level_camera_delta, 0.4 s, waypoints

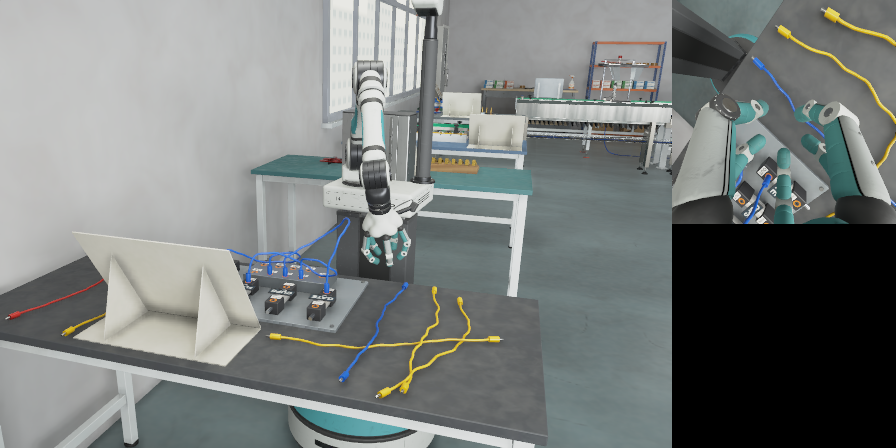R 144 523 1458, 17 94 28, -49 33 -81, 55, tips 0 -43 147, 32 -10 147, 18 25 147, -19 26 147, -31 -10 147. Base. Camera 1499, 0 29 96, 100 -1 0

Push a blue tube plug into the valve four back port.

R500511499499500500466t500518500i482505500m489485500r511485500l518506500 B500500500
